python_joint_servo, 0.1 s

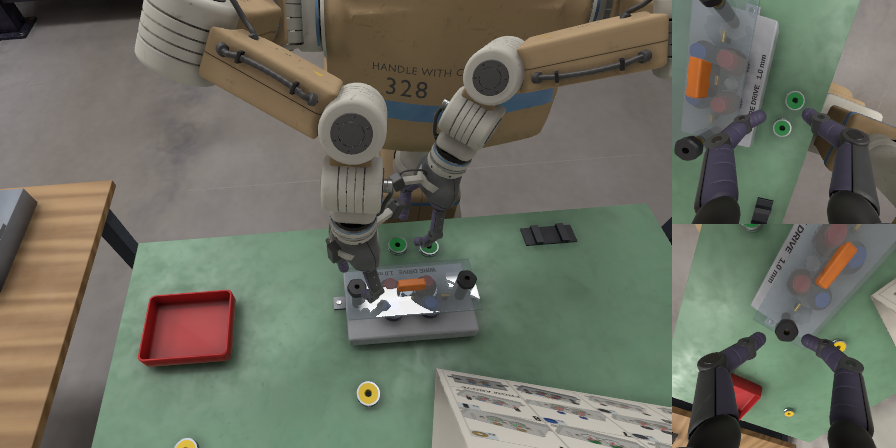R joints 122 14 -117 101 -65 26 138, 390 -153 120, 0 0 -100, 80 61 0, 41, tips 0 -29 146, 0 28 146. L joints 119 -9 -105 111 -53 6 -124, 276 -53 100, 9 -25 -96, -92 -39 1, 42, tips 0 29 146, 0 -29 146. Torso joints 484. Base. Camera 702 -147 731, -56 -5 -82, -3 100 -5
right.servo_j([2.132, 0.236, -2.049, 1.757, -1.139, 0.447, 2.412])
right.gripper.move(0.041)
right.move_thumb(0.000, -0.029, 0.146)
right.move_index(0.000, 0.028, 0.146)
left.servo_j([2.080, -0.158, -1.830, 1.938, -0.918, 0.113, -2.163])
left.gripper.move(0.042)
left.move_thumb(0.000, 0.029, 0.146)
left.move_index(0.000, -0.029, 0.146)
torso.move(0.484)
base.move(0.000, 0.000, 0.000)

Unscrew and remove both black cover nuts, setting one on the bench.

right.gripper.move(0.042)
right.move_thumb(0.000, -0.029, 0.145)
right.move_index(0.000, 0.029, 0.146)
left.servo_j([2.126, -0.113, -1.831, 1.849, -0.967, 0.275, -2.206])
